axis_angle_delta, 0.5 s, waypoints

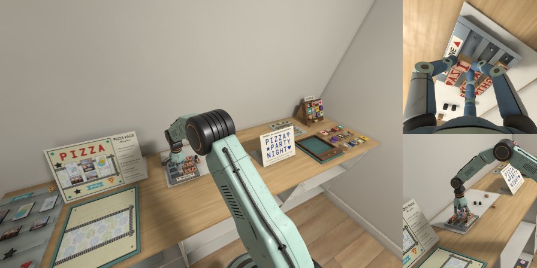R 574 108 74, -1 0 -100, 100 -3 -1, 20, tips 0 -35 147, 9 5 146, -8 5 146. Base. Camera 49 177 736, 73 -30 -62, -38 -93 0

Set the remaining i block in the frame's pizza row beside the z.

position: 0.0 0.0 -1.2; rotation: -0.63 0.26 -0.73 0.5; gripper: 0.5; thumb: 0.0 0.8 -0.2; index: -0.2 -0.6 -0.3; middle: 0.2 -0.5 -0.2
base: 0.0 0.0 0.0
